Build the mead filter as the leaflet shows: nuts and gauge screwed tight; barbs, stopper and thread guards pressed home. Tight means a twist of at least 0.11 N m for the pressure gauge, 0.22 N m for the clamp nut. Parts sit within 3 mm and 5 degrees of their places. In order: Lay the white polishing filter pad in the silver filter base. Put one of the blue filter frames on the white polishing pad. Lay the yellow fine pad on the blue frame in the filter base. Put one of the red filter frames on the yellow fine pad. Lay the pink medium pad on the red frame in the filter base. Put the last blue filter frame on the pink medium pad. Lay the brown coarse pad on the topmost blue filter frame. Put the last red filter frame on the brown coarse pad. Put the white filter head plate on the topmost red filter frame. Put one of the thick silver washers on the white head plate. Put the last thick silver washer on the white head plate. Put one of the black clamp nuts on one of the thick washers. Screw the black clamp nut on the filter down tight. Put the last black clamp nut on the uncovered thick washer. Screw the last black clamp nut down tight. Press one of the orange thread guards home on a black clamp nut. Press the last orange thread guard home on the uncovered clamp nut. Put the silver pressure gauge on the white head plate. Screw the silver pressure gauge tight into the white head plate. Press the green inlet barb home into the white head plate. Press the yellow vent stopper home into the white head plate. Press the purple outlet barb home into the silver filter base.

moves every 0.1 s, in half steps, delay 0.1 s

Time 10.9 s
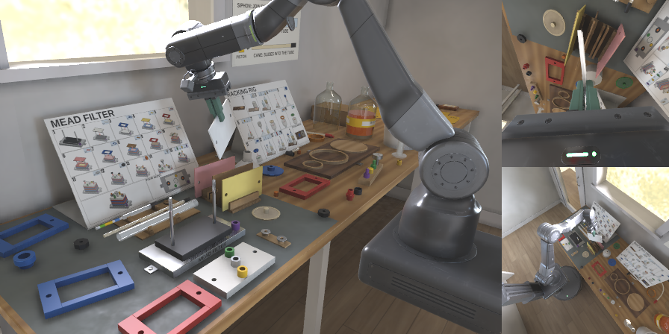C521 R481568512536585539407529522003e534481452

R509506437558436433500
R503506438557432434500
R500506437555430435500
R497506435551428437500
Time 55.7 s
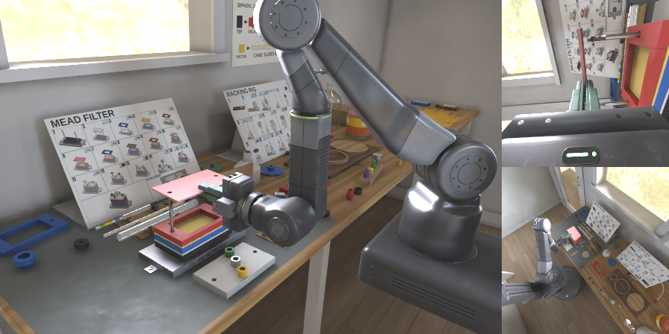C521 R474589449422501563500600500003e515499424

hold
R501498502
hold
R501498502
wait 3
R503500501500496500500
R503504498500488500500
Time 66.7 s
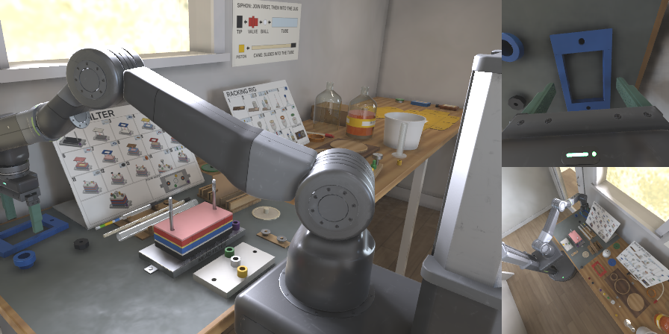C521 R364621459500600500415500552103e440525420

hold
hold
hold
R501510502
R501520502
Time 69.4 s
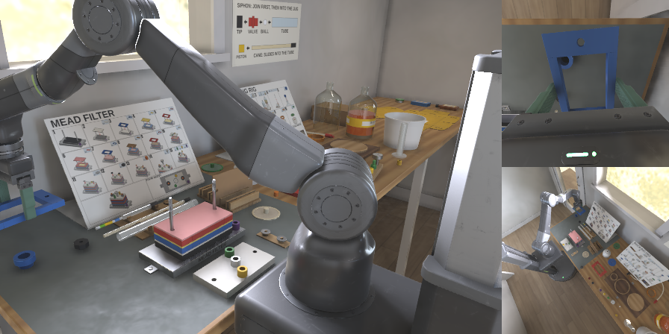C521 R377599438500600500417500556095e455494406

R586418452499508498500
R595422468499508498500
R601426482499508498500
R605432494500506500500
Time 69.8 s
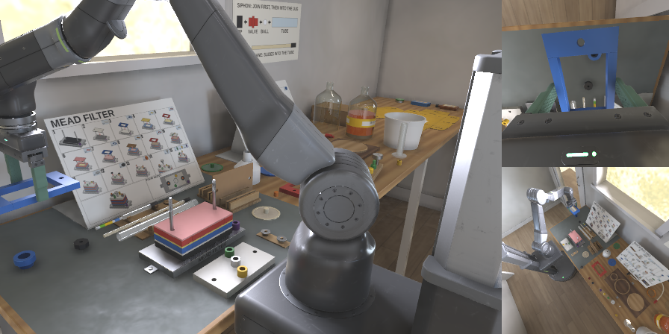C521 R395582429500600500421500561095e474476401

R601444506500504500500
R591458509
R566478510499502498500
R542492508
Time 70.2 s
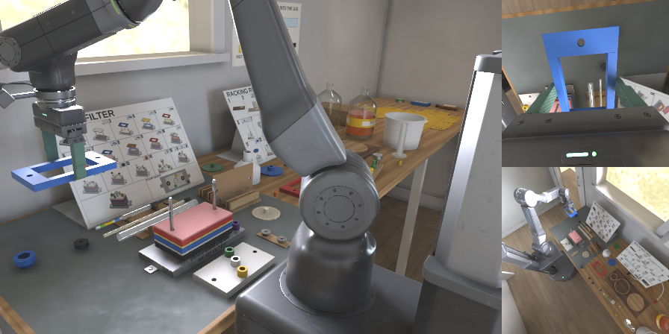C521 R416571429499600500423500563095e491466400

R519500505
R508500502
hold
hold
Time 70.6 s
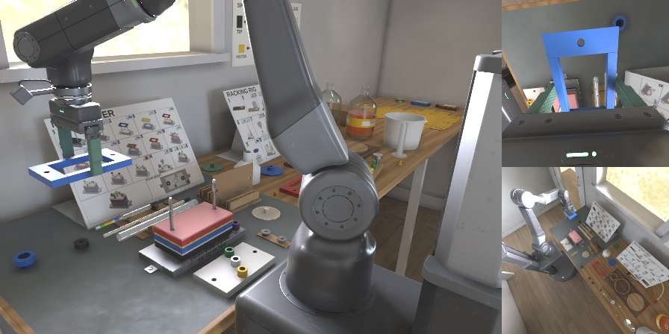C521 R418572430500600500423500564095e492466400

R502498499 B500499500
B497493500
B491482500
B485469500
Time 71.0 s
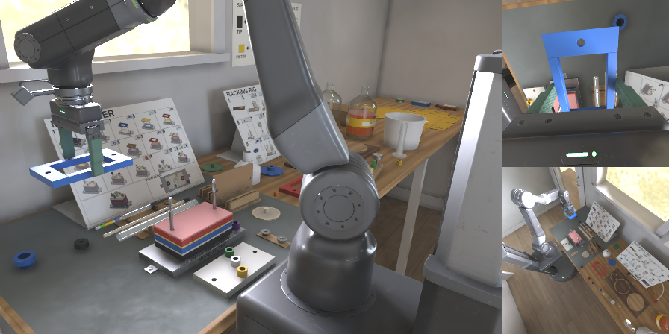C521 R421572431501600500423501564095e495466402

B479458499
B475450499
B473446500
B473444500
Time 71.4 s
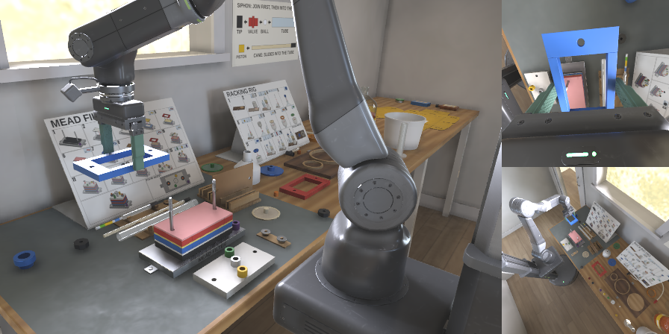C521 R442572441500600500423500564095e516466411

B473445500
B475449499
B479457499
B484467500
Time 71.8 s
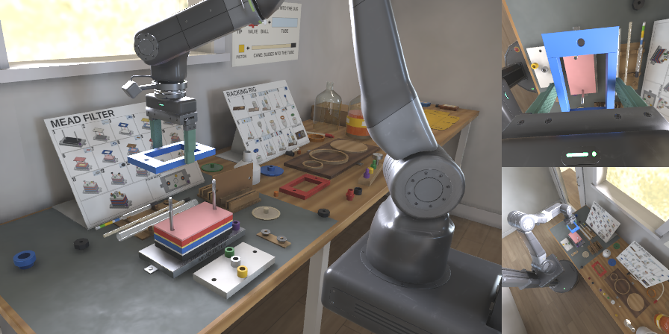C521 R464571452500600500423500564095e537466421

B490479500
B495491500
hold
hold
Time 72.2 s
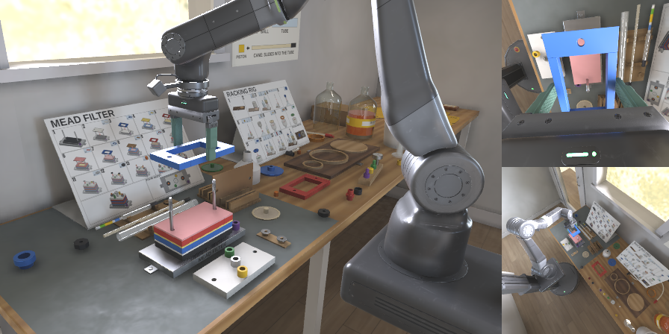C521 R470572454500600500423500564095e543466424

hold
hold
hold
R503490501
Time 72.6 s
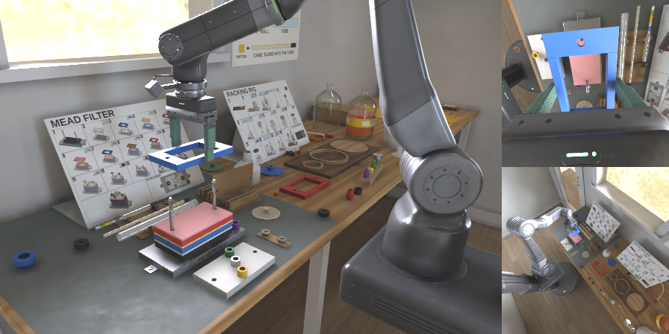C521 R469572454500600500423500564095e543466424

hold
R503512498
R503542498500498500500
R502568499
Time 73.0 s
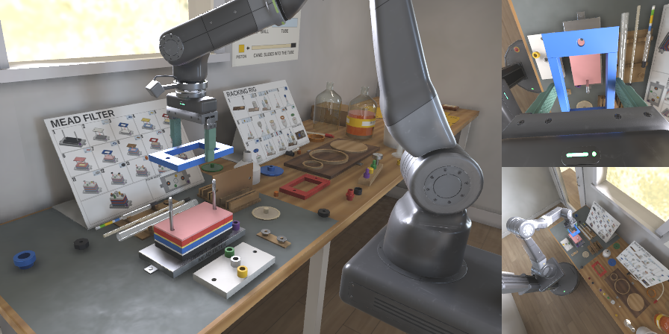C521 R469575454500600500423500563095e541466424

R502578499499498503500
R503564498
R504540500
R503516501
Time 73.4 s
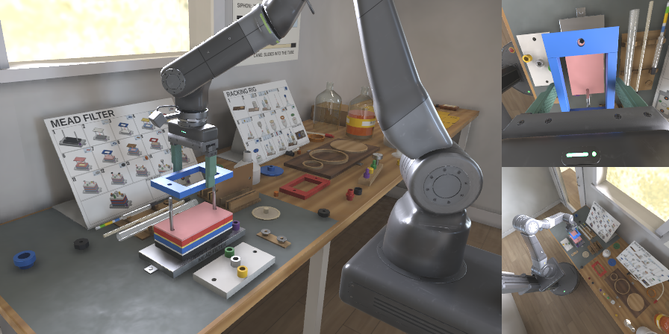C521 R469589454499600499422500563095e535470425

R503504501
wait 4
R502498499
R501498497
hold
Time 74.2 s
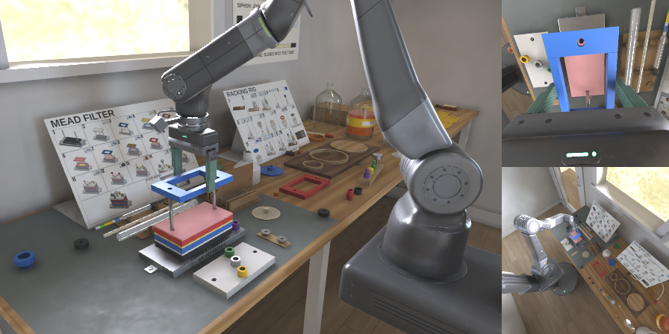C521 R469589454499600499422500563095e534470425

hold
hold
R503500501
R503504501500498500500
R503506501
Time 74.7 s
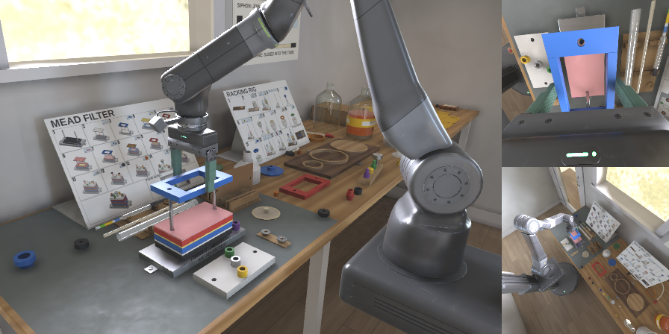C521 R469590454499600499422500563095e534471426

R503508501
R503510501
hold
R502502499
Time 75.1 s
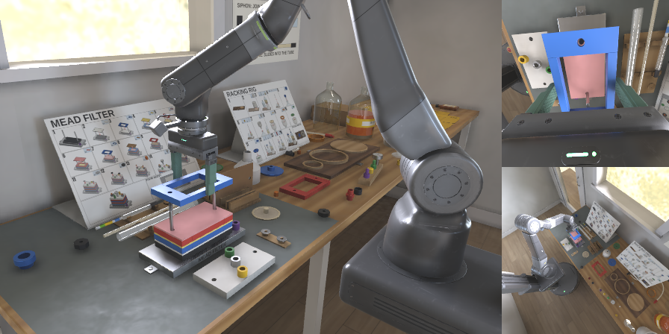C521 R469592454499600499422500562095e532471426

R502498499500500500500
hold
hold
R503508501
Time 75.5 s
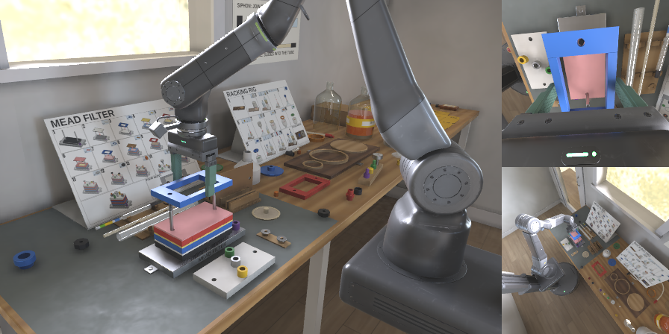C521 R469592454500600499422500562095e532471426

R503524501
R503546501
R502564499
R502564499
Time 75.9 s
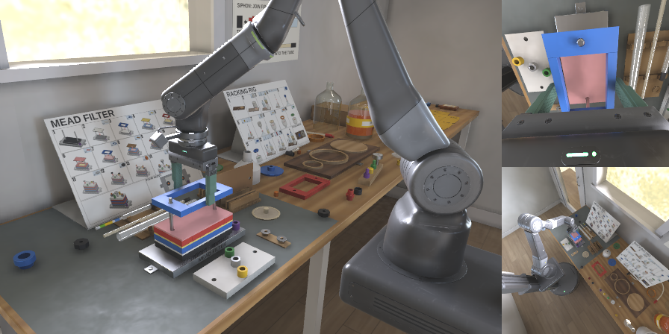C521 R469601454500600499422500562095e527475427

R504554500
R504534500
R503520501
hold
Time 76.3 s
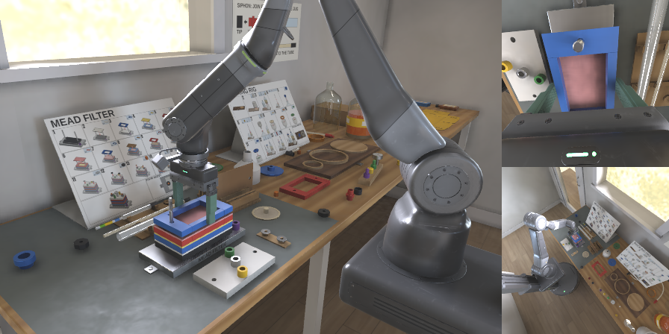C521 R469610454500600499422500562095e521479428

hold
R502498499
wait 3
R503498501500500500511
hold
hold
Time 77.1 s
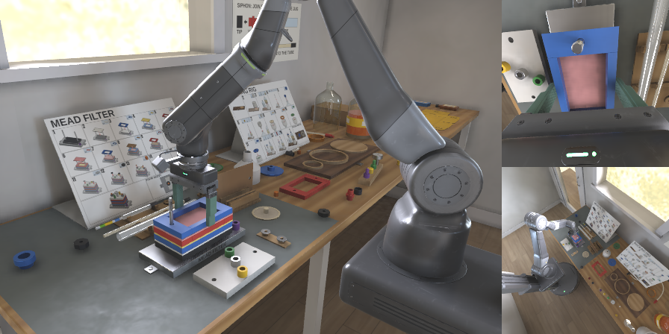C521 R469611454500600499422500562095e521480428

hold
hold
R502498499
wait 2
R503486501
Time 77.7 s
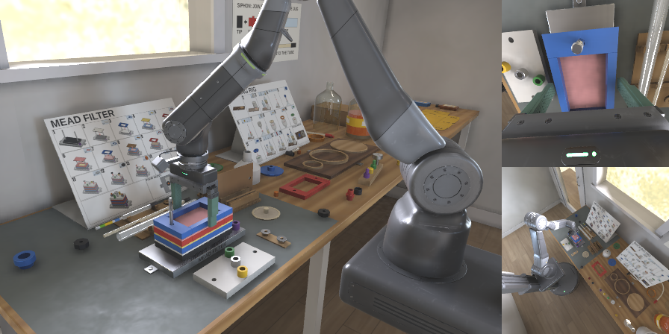C521 R469611454500600499422500562106e521480428

R503470501
R504442502
R505420509500500500460
R510406529500502500460
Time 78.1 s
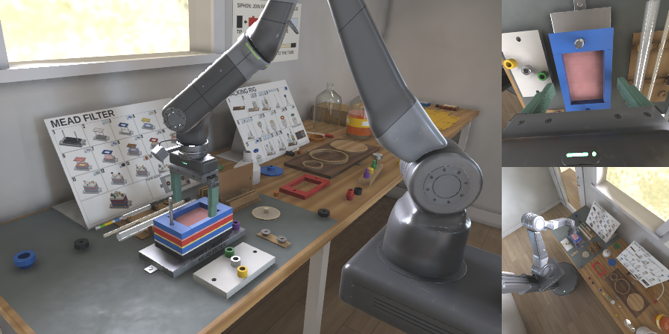C521 R469600454499600499422500562106e528474427

R517404553500504500460
R525418578500504500500
R532440595500504500460
R536464609500504500460
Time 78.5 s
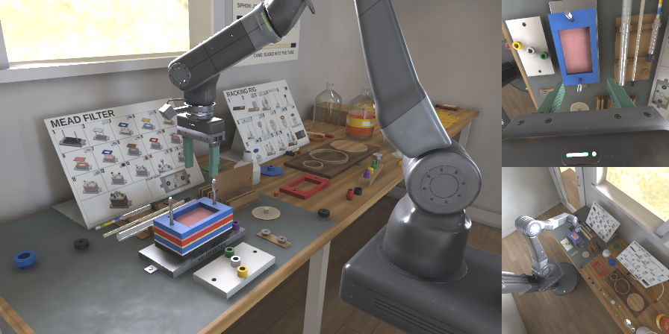C521 R474583469499600499423500564056e538469432

R536482613502504499470
R536502616502506499500
R535514614502506499500
R535526611502504499500
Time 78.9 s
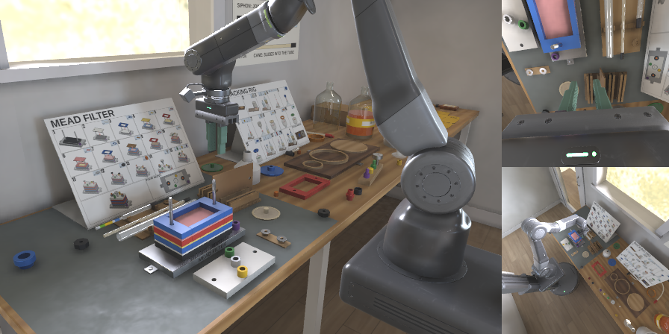C521 R481582494500600499426500567026e539471443

R536538604502504499500
R530548587
R523552567
R514544540
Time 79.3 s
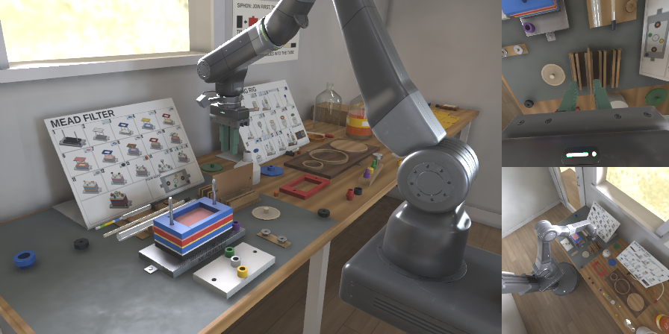C521 R488592513500600499427501568026e535478456

R506530518
R502514503
hold
R502500499500502500500
